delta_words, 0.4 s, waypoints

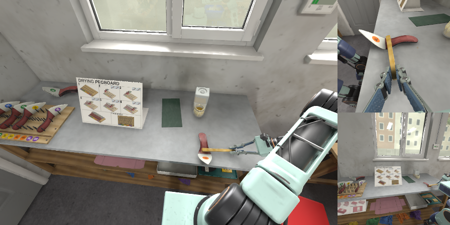R 366 730 354, -79 60 13, 3 -18 98, 13. Base. Head 6 49. Camera 763, 0 75 66, 100 0 0

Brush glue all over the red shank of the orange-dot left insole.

R left 18 down 3 away 1 tipaway 0 close 3 B500500500 E499500
